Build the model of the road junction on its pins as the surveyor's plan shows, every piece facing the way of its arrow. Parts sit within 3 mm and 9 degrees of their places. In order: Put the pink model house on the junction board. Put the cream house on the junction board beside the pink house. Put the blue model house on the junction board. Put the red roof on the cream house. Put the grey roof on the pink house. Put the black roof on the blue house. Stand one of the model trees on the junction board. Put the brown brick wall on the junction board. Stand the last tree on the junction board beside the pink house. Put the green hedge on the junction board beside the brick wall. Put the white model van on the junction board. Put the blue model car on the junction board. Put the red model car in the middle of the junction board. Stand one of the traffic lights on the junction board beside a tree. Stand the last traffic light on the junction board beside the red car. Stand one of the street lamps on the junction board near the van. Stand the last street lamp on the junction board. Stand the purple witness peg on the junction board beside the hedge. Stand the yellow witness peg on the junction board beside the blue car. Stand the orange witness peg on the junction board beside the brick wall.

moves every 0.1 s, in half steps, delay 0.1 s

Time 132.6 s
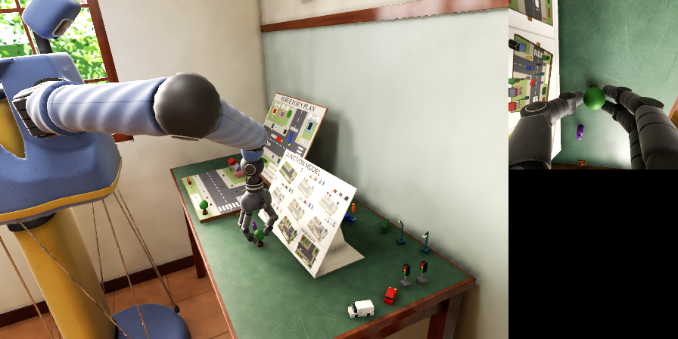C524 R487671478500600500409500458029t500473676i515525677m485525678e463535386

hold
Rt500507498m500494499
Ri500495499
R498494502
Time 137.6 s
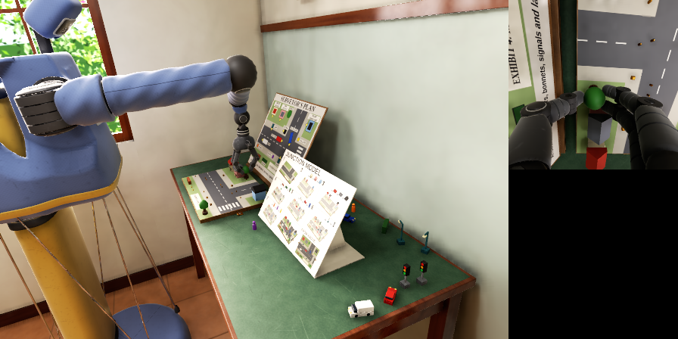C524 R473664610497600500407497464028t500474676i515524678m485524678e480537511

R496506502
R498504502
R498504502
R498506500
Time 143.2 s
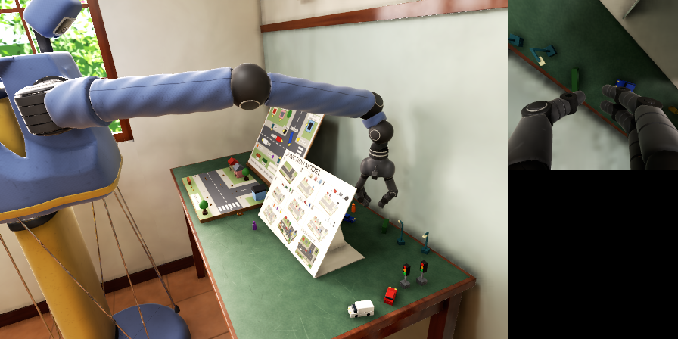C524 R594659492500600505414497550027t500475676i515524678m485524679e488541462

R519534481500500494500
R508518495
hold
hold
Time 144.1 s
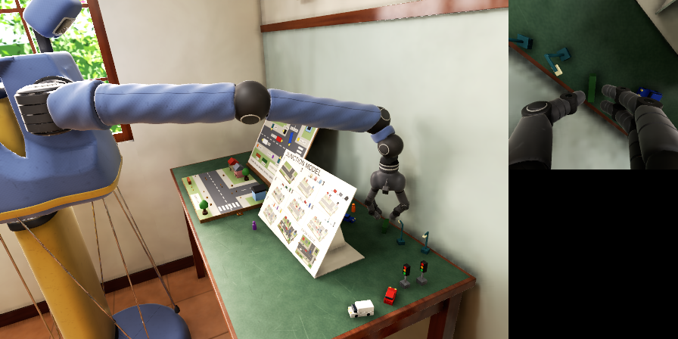C524 R600667487503600506413500550027t500475676i515524678m485524679e488551468

hold
R488496497
hold
hold
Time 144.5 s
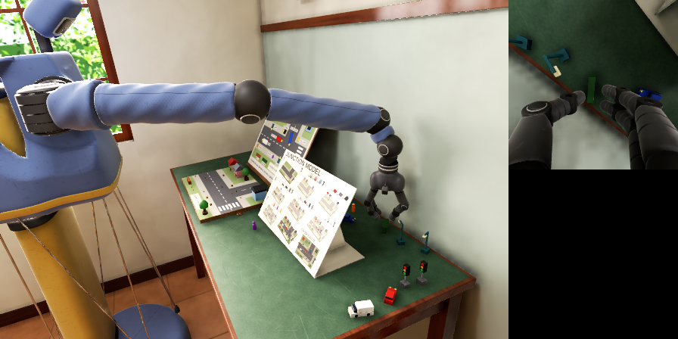C524 R600667487503600506413500550027t500475676i515524678m485524679e488551466

R496506502498502500500
R500518500498504500500
R498532502
R494538500e491568545
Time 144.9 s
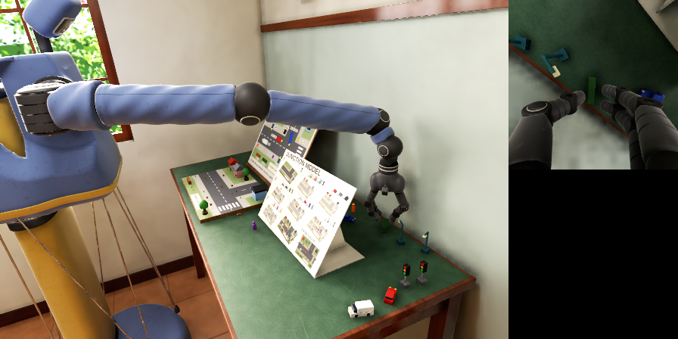C524 R601670487503600505414500551027t500475676i515524678m485524679e487556472

R492534499e489560535
R490524499e492546525
R492508499e493530518
Re493524514
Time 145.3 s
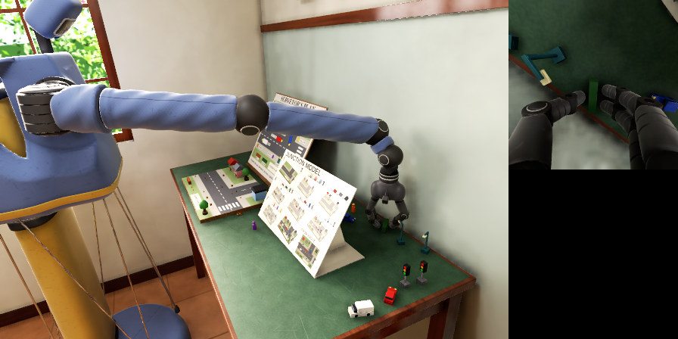C524 R601676487503600506414500551027t500475676i515524678m485524679e486562475

hold
R490496499t500503500i500496500m500495499
Rt500504500m500494499
Rt500504500i500495500
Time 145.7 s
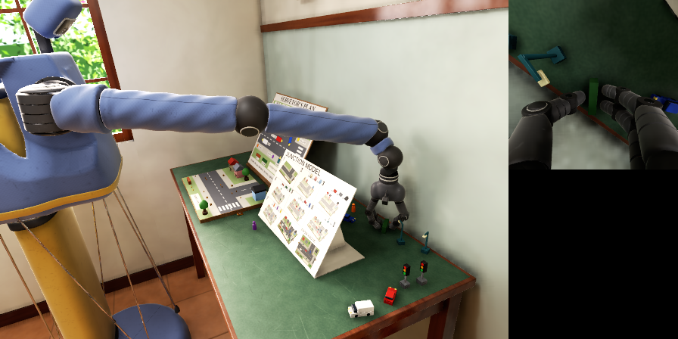C524 R601677487503600505414500551025t500475676i515523678m485523678e486563476

Rt500504500i500495500m500495500
Rt500504500i500495500m500496500
Rt500504500i500495500m500496500
Rt500504500i500495500m500496500
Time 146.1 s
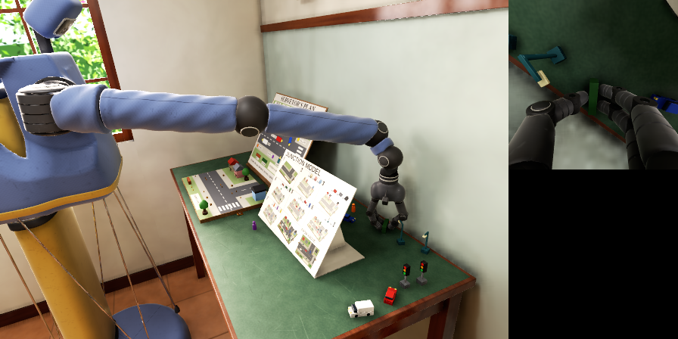C524 R601677487503600505414500551014t500481676i515517678m485516678e486563476

Rt500501500i500499500m500499500
Rt500504498i500498498m500497498
Rt500507497i500496498m500495498
Ri500495498m500495498
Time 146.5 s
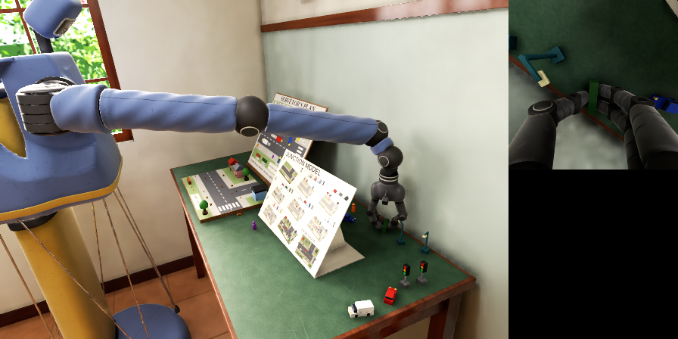C524 R601677487503600505414500551011t500482677i515516678m485515678e486563476

Ri500494498m500494498
hold
hold
hold
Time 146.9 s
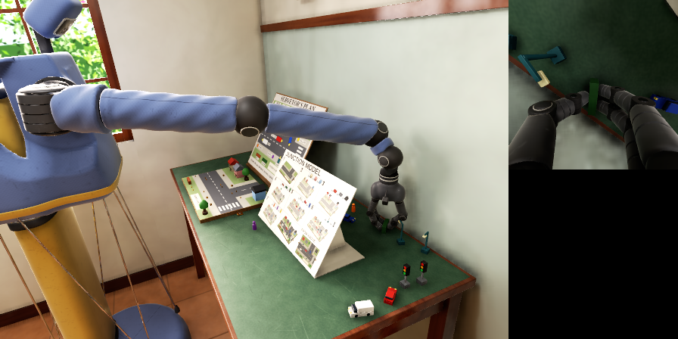C524 R601677487503600505414500551010t500483676i515515678m485515678e486563476

hold
R488494499
hold
hold
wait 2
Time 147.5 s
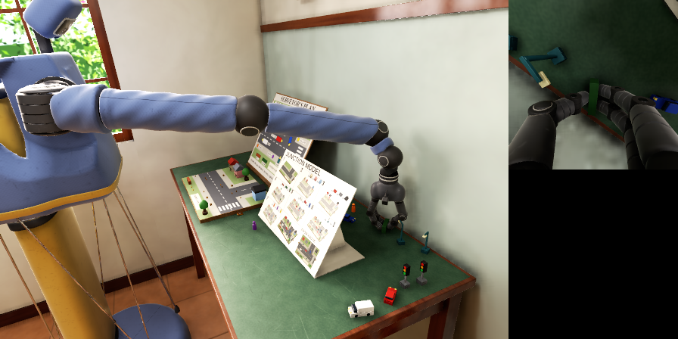C524 R601677486503600505414500551010t500483676i515515678m485515678e486563475

R488480499
R486462501
R476436504
R461418515500498502500
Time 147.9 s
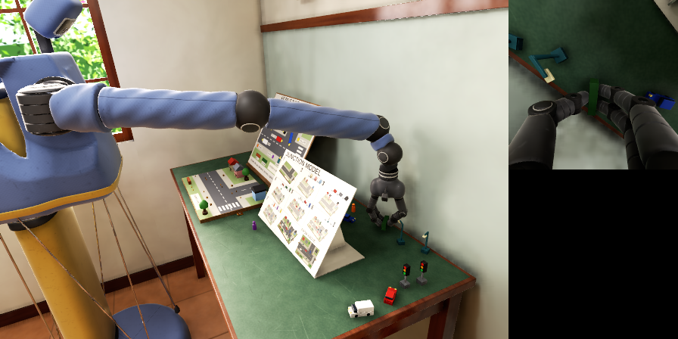C524 R600672487504600505414501551010t500482676i515515678m485515678e487559472

R444402528500494504500
R432400547497490508500
R425400559497486510500
R423408566497482512500
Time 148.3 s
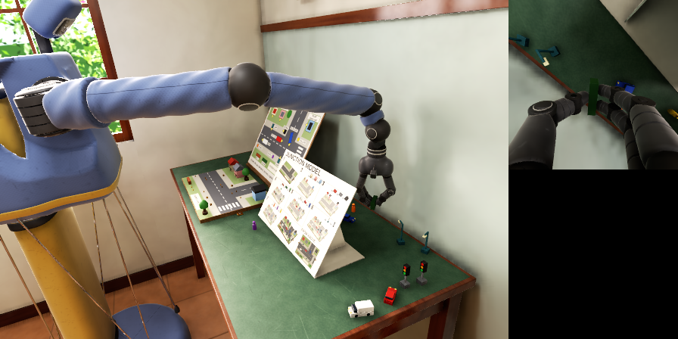C524 R590653494502600504412500547010t500482676i515515678m485514678e488538454

R421414568497482512500
R419416568497482510500
R415418566497482510500e493442516
R413418566495482510500e488428525
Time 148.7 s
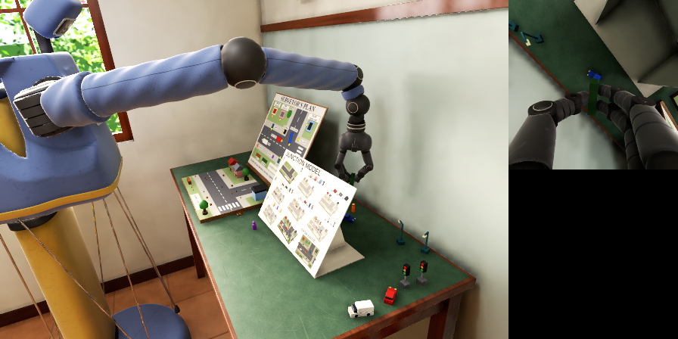C524 R574635508496600502406496535010t500483676i515515678m485515678e486524450

R411420568495482508500e488424531
R409422569498484506500e488436523
R407426567498484506500e482430523
R405428563498484506500e480428527
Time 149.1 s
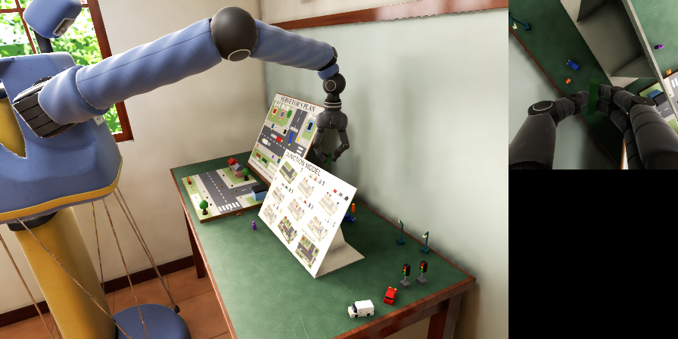C524 R555619522493600499403494523010t500483676i515515678m485515678e482507451

R401430563498484504500e481438519
R397440563500484504500e485456511
R391452562500484504500e483456511
R387464560500486502500e479448514
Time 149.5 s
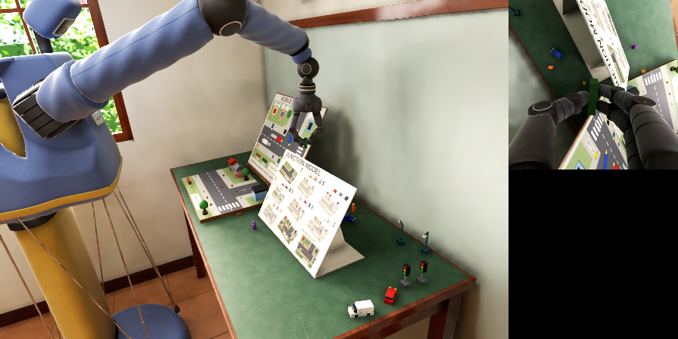C524 R532604537493600497401493510010t500483676i515515678m485515678e477489452

R381484559502486502500e485464511
R377502557502486502500e495488508
R378524555502488502500e505508508
R382538553502488502500e509518515
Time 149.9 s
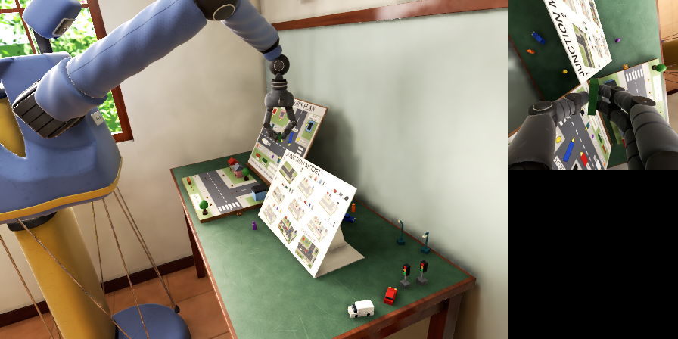C524 R511603547494600498400494501010t500483676i515515678m485515678e474484453

R384548552504488502500e512524521
R384550552504488500500e520544522
R384552552504488500500e524552528
R386556552504488500500e521548540
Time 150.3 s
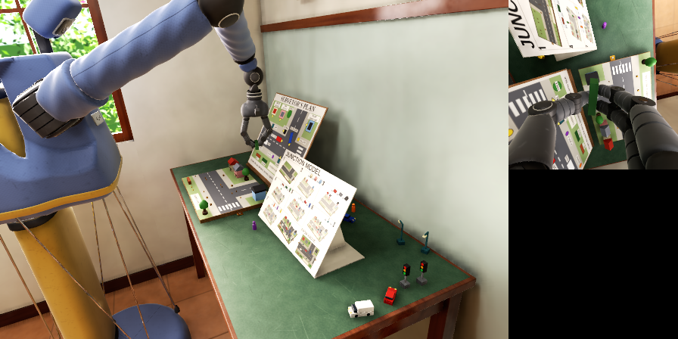C524 R487613557495600499400495492010t500483676i515515678m485515678e476487457

R388554552504488500500e517540547
R388556550502488500500e514538557
R390556550502488500500e513540563
R390556550504488500500e511542567
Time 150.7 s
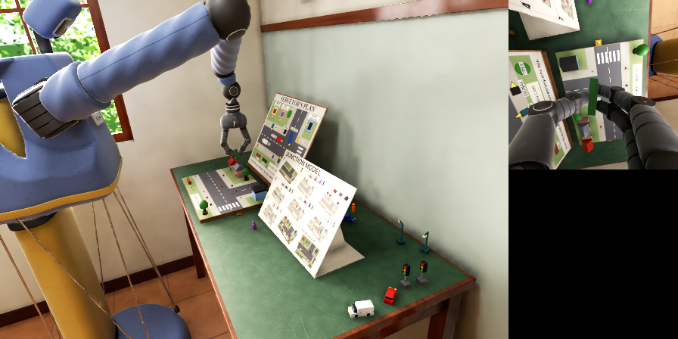C524 R464625568496600500401496484010t500483676i515515678m485515678e480495468

R390556550504490500500e509542573
R390556550504490498500e504544581
R390556550504488498500e499546588
R392558550504488500500e498550588
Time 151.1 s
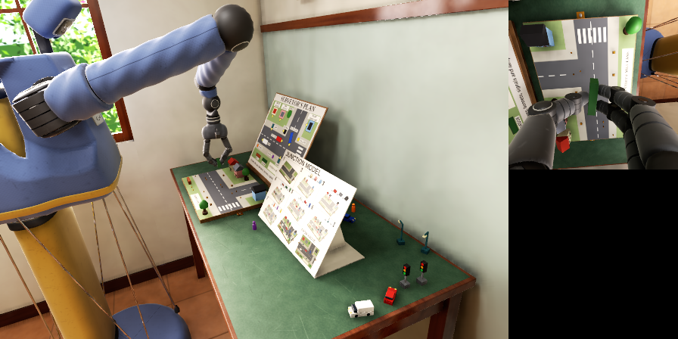C524 R442638578497600502403498476010t500483676i515515678m485515678e481503485

R392558550504488500500
R394560548504488498500
R396564548504490498500
R402566545504490498500
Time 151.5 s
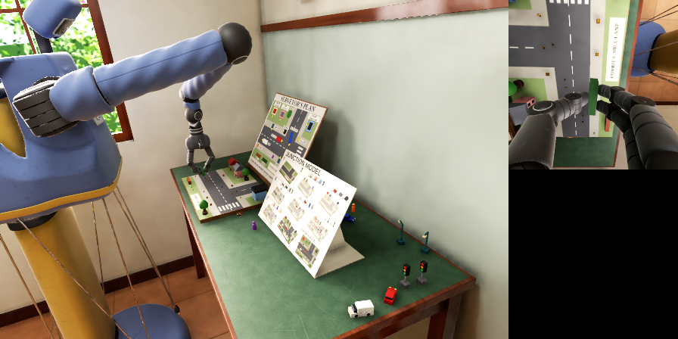C524 R420651589497600504405499467010t500483676i515515678m485515678e479513506

R419564538504492500500e478558579
R436558529502494500500
R456544519502496500500
R473530510502496500500
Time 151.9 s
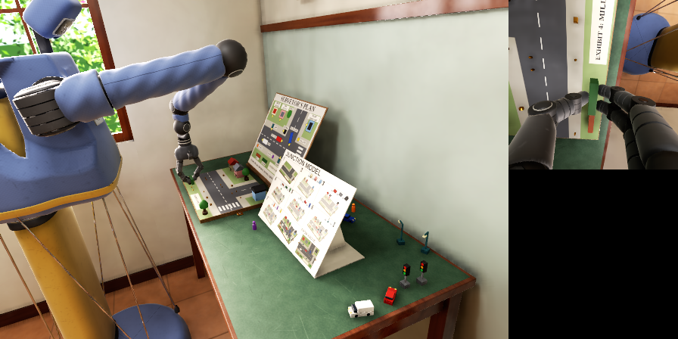C524 R404664596498600505407500463010t500483676i515515678m485515678e474525525

R488514505
hold
R498498500
hold
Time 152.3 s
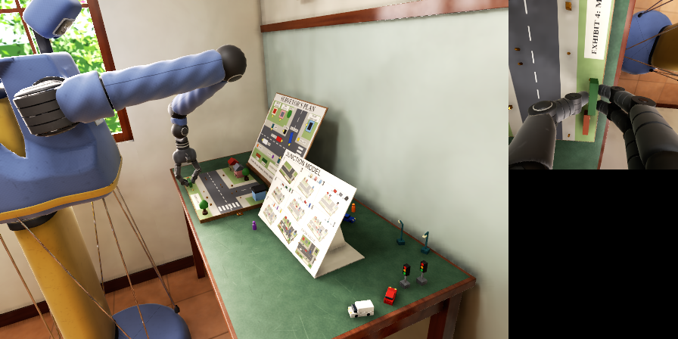C524 R402667597497600506408500461010t500483676i515515678m485515678e473529528

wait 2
R500500502
R504500502
R504500502
hold
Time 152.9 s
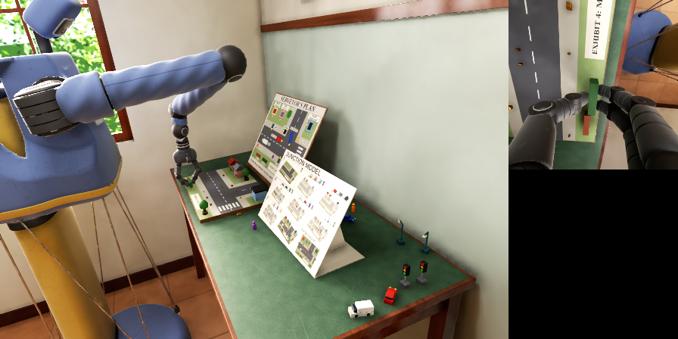C524 R403667597497600506408500461010t500483676i515515678m485515678e473530528

hold
hold
R498500500
R498502500
hold
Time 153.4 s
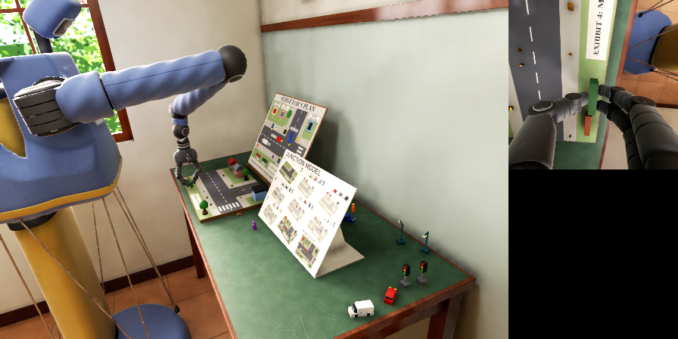C524 R403667597497600506408500461010t500483676i515515678m485515678e473530528

hold
hold
R502506500500502500500
R506512500500504500500
R504510500
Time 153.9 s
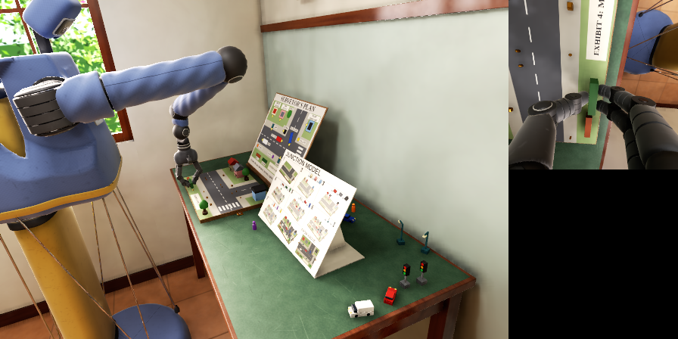C524 R404669597497600506407500462010t500483676i515515678m485515678e473530527

R500504500
R498504500
R498508502
R498510502
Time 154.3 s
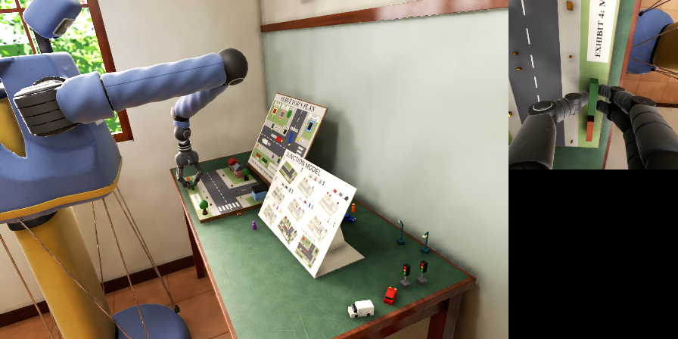C524 R405671597497600506407500463010t500483676i515515678m485515678e473532527

R496508502
R498510500
R498510500
hold
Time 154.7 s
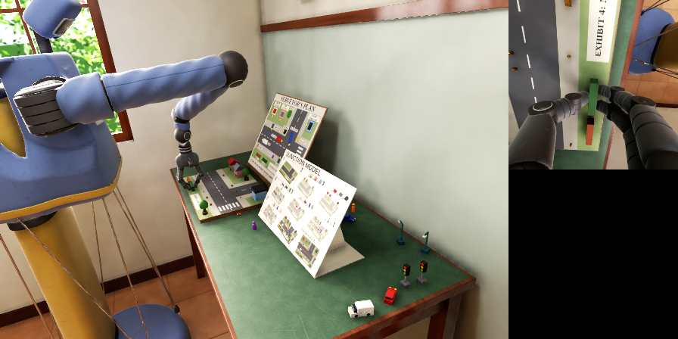C524 R404673597497600506407500463010t500483676i515515678m485514678e473534527

hold
R498498500
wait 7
Rt500505498i500497499m500496499
Rt500501500i500499500m500499500
Rt500499500i500501500m500501500
Rt500498500i500502500m500502500
Rt500497500i500504500m500504500
Rt500496500i500504500m500504500
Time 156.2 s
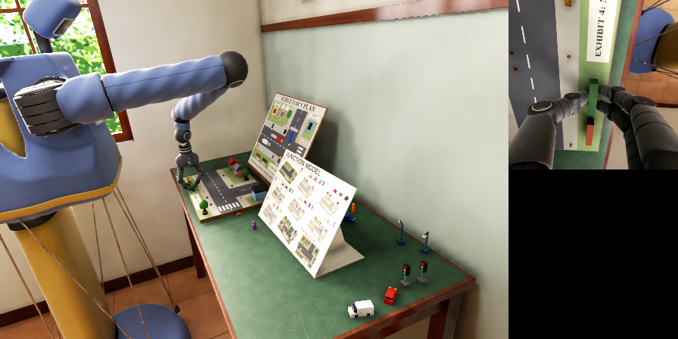C524 R404673597497600506407500463013t500481676i515516678m485516678e473534527

Rt500498500i500504500m500504500
Rt500499500m500503500
R498496502t500499500i500502500
R498484502m500502500
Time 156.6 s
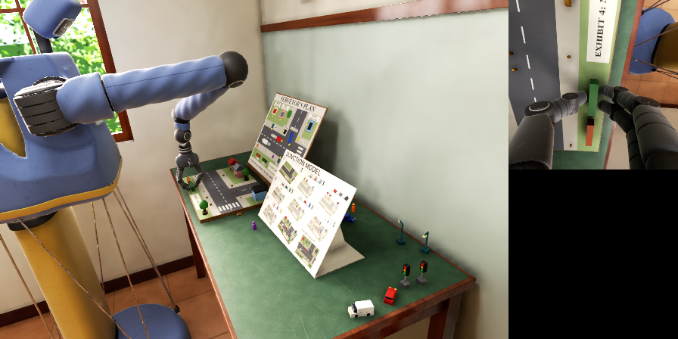C524 R404673597497600506407500463020t500478676i515521678m485520678e473534527

R498468500m500501500
R503448492500498500500
R509436483500496500500t500495500i500505500m500505500
R525438466500494500500t500493500i500507500m500507500
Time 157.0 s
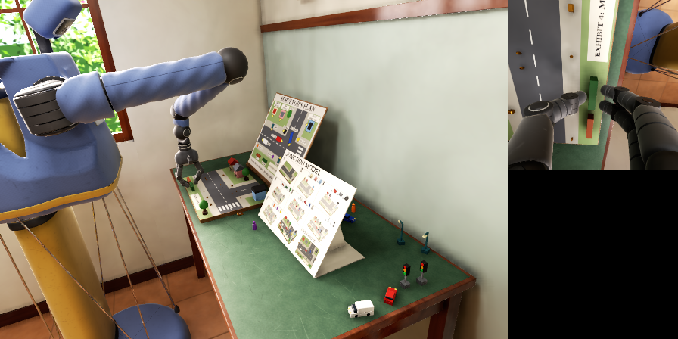C524 R405667597497600506407500462022t500477676i515522678m485522678e474530525

R536448447500490500500e524450426
R552462424498486500500e527454408
R563472408498484500500e530462386
R569482401498482500500e532474372
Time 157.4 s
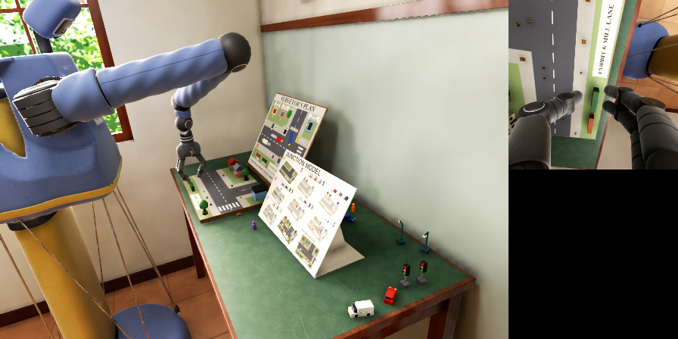C524 R412656586497600506410500456036t500470676i515528678m485528678e478519511

R572486397498480500500e528478364
R570492397498480500500e520482367
R570496397498482498500e514484367
R572498395498482498500e506488364
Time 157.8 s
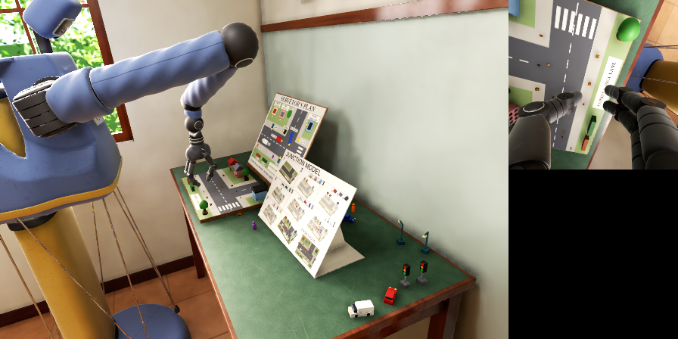C524 R427653564496600506417500444036t500470676i515529678m485529678e484514484

R572498397498480500500e500490362
R570498397498480500500e492492365
R570498397498480498500e486492369
R570498395498480498500e480494368
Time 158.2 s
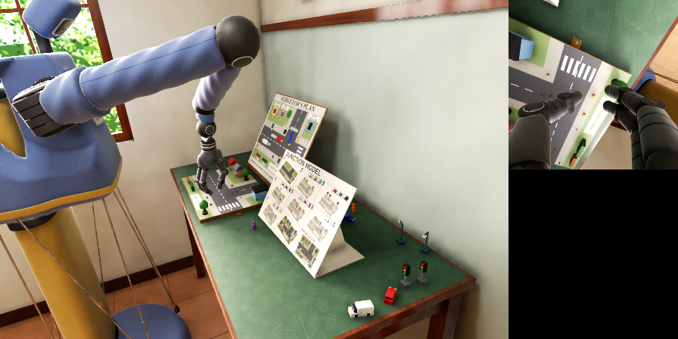C524 R443653542496600505426500433036t500470676i515529678m485529678e484511455

R572496397498482498500e474494370
R572498397498482498500e469496375
R570500397498482498500e465500381
R572498397498480498500e460500385
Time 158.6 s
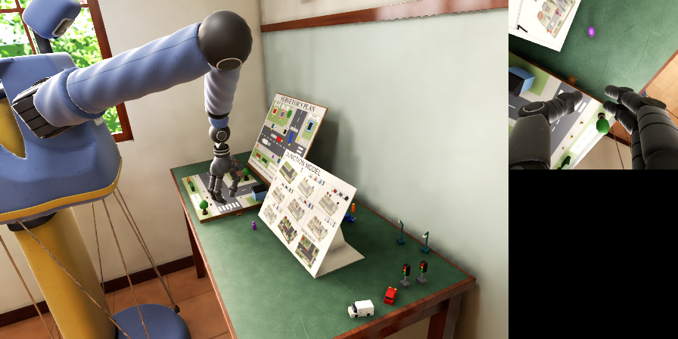C524 R458653519497600504436501423036t500470676i515529678m485529678e478510427

R572500397498480498500e458502395
R570498395498480498500e453502398
R572496395498482498500e453506406
R568498399498482498500e454508414
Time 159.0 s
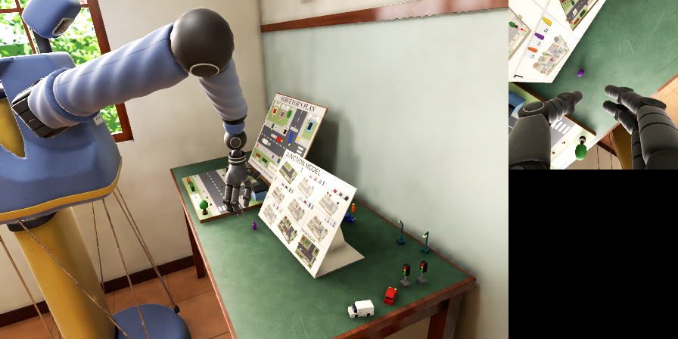C524 R474654497497600503448501414036t500470676i515529678m485529678e469509404

R568498401498482496500e452526410
R570500399498482498500e449568398
R570500397498482498500e447588400
R570500393498480498500e450564420
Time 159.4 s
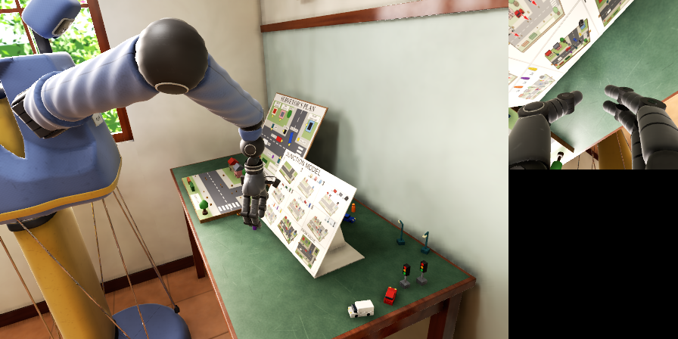C524 R489654475497600503460502408036t500470676i515529678m485529678e459516384

R570498395498480498500e456532441
R572496399498482496500e465512459
R572498399498482496500e467528459
R572500397498482498500e472532466
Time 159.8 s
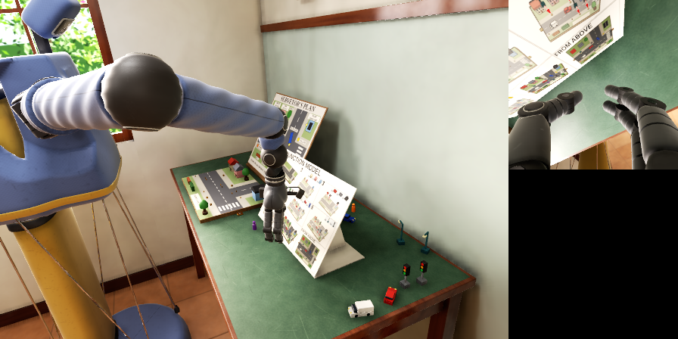C524 R504654453498600503474502404036t500470676i515529678m485529678e449524370

R572502395498482498500e480520476
R576504397498480496500e489506489
R575504401498482496500
R579508404498484498500
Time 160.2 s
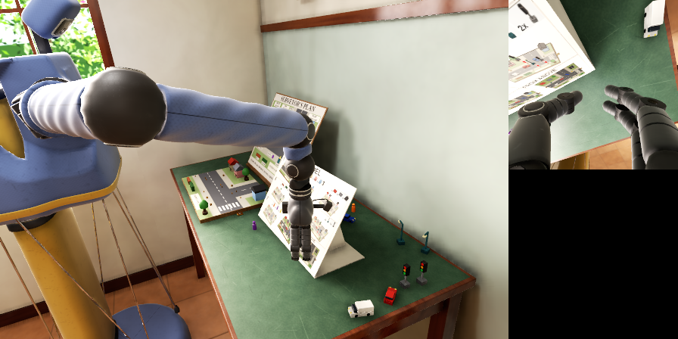C524 R520655430498600502487502401036t500470676i515529678m485529678e444528365

R583510408498484498500
R585520414496484498500
R584526422496486496500
R573530437496490496500
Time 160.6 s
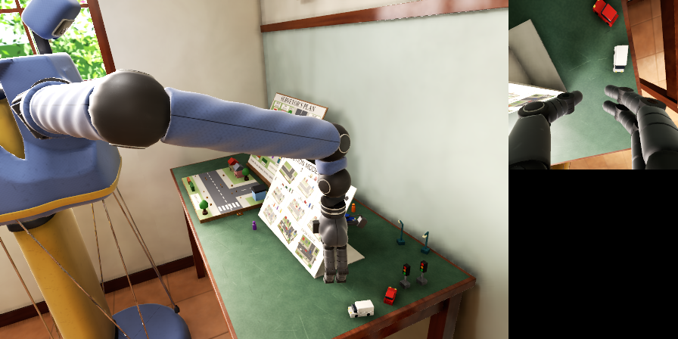C524 R537659410498600502499502400036t500470676i515529678m485529678e447530367

R556532450496492496500e534536533
R539526467498494496500
R524520480498496498500
R510510495
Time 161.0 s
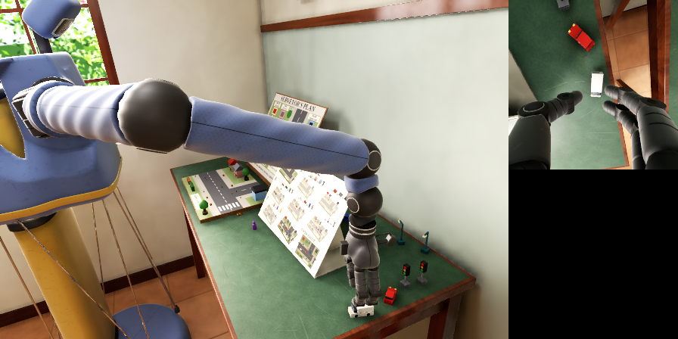C524 R550666398499600501506501400036t500470676i515529678m485529678e453535373

R502500502
hold
hold
hold
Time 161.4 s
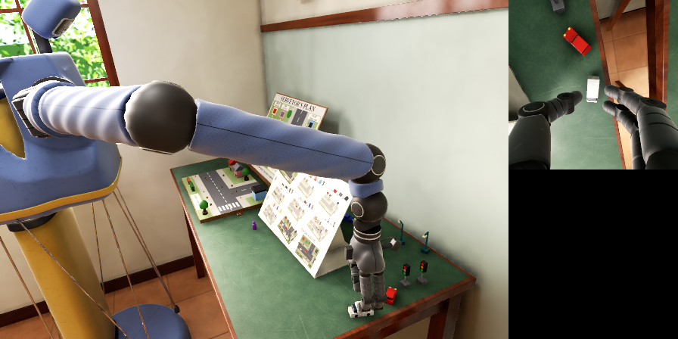C524 R551667397499600500507500400036t500470676i515529678m485529678e454536375

hold
hold
R498494502
hold
hold
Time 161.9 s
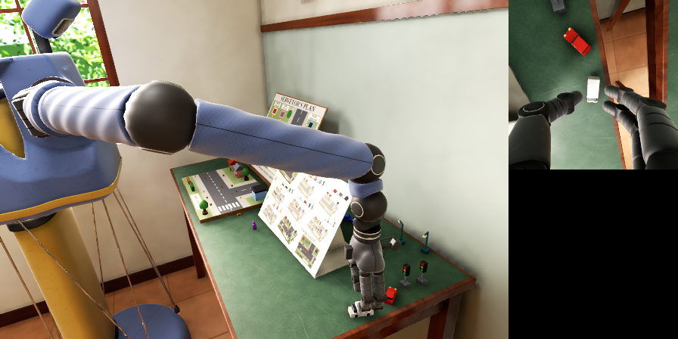C524 R552667397499600500507500400036t500470676i515529678m485529678e454536375

hold
R502504502500502498500
R506514502
R504526502
R502534502498502500500
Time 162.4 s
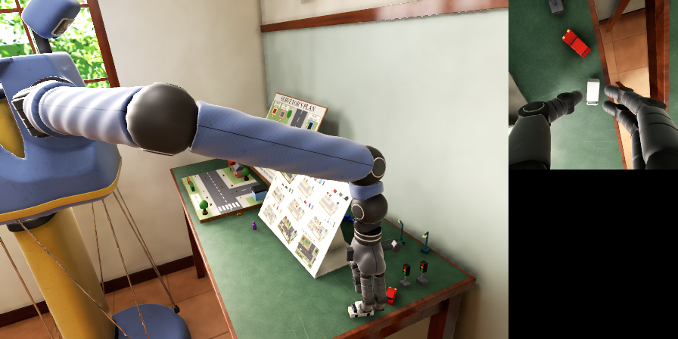C524 R553669397500600500506500400036t500470676i515529678m485529678e455536375

R498530500
R498520502
R496508502
R498500502
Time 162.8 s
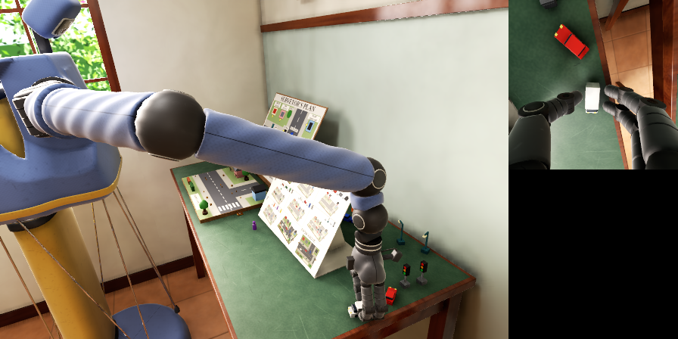C524 R553676397500600500505500400036t500470676i515529678m485529678e457540377

R498496502
Rt500504500i500496500m500496500
Rt500511500i500489500m500489500
Rt500503500i500498500m500498500
Rt500502500i500498500m500498500
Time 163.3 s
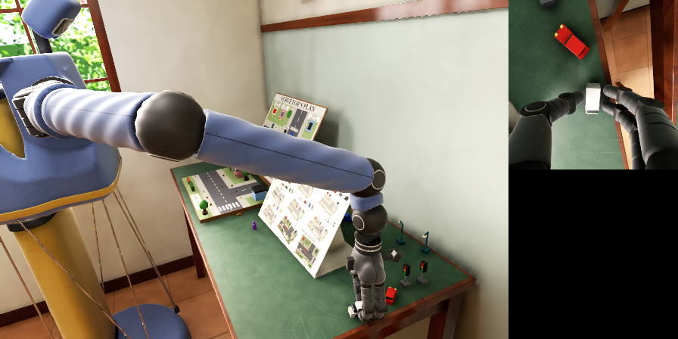C524 R553676397500600500505500400028t500474677i515525678m485525678e457540377

Rt500501500m500499500
Rt500505499i500496499m500496499
Rt500503500i500497500m500497500
Rt500499500i500499500m500499500
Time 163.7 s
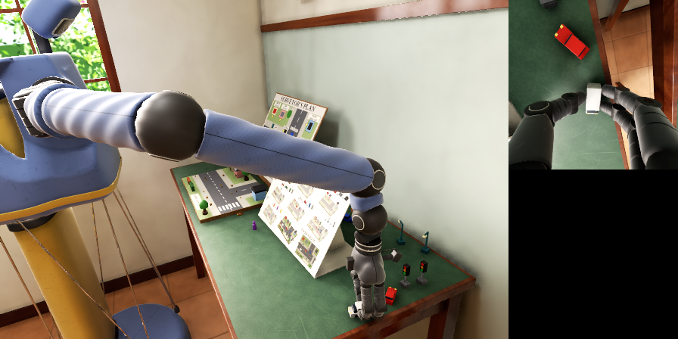C524 R553676397500600500505500400022t500477676i515523678m485522678e457540377

Rt500502499m500498499
Rt500506498i500497499m500496499
Rt500509497i500495498m500495498
hold
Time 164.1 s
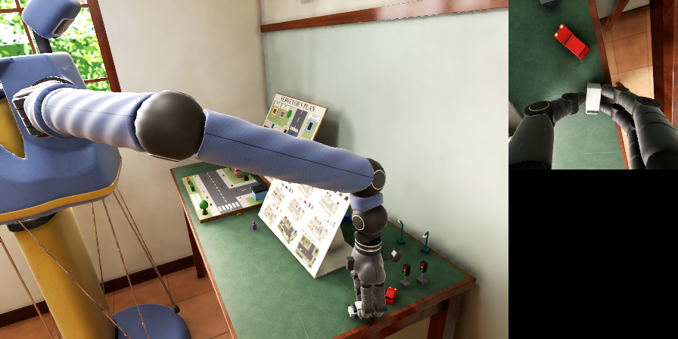C524 R553676397500600500505500400021t500478676i515522678m485521678e457540377

Rt500507498i500494498m500494498
hold
hold
R496480502
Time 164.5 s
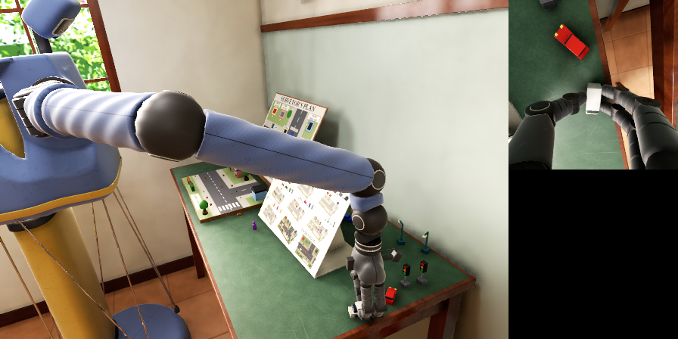C524 R553676397500600500505500400020t500479676i515522678m485521678e457540377

R494462506
R489438515502502498500
R478422528502506498500
R462410547502512500500
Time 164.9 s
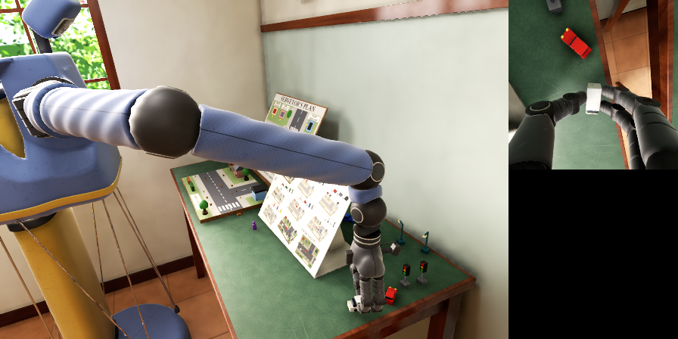C524 R552670399501600500505500400020t500479676i515522678m485521678e454537375

R451408567502516500500e478470478
R442416582502518500500e476468478
R439424592502518498500
R437434598502520500500
